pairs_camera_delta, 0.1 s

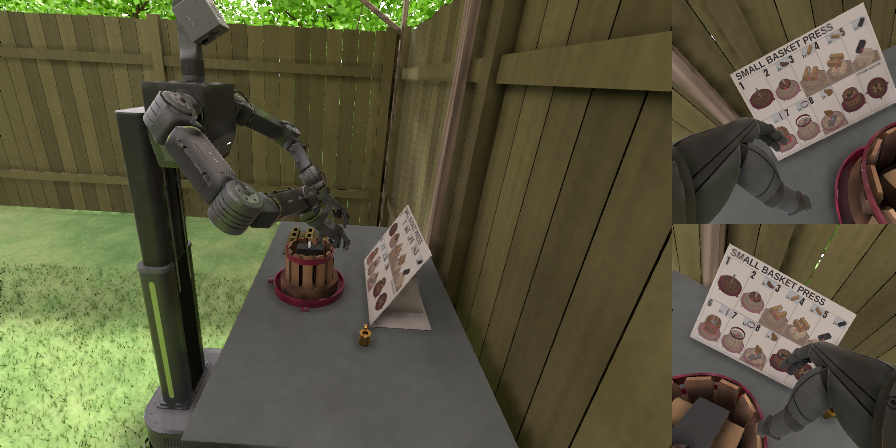R -11 72 1138, -4 79 61, 99 11 -8, 66, tips 12 -1 104, 20 78 105, 5 78 105, -8 34 55, -18 33 50. L -5 2 1335, -5 99 13, -100 -4 -8, 66, tips 13 1 104, 20 -79 105, 5 -78 105, -8 -34 55, -18 -33 50. Base. Camera 715, 5 -92 -39

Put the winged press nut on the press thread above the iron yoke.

R: position x=+0 y=+0 z=+0 grip=-1 thumb thumb_x=+0 thumb_y=+0 thumb_z=+0 index index_x=+0 index_y=+0 index_z=+0 middle middle_x=+0 middle_y=+0 middle_z=+0 ring ring_x=+0 ring_y=+0 ring_z=+0 little little_x=+0 little_y=+0 little_z=-1 | L: position x=+0 y=+0 z=+0 grip=-1 thumb thumb_x=+0 thumb_y=+0 thumb_z=+0 index index_x=+0 index_y=+0 index_z=+0 middle middle_x=+0 middle_y=+0 middle_z=+0 ring ring_x=+0 ring_y=+0 ring_z=+0 little little_x=+0 little_y=+0 little_z=+0 | base forward=+37 left=+20 turn_left=+0.1
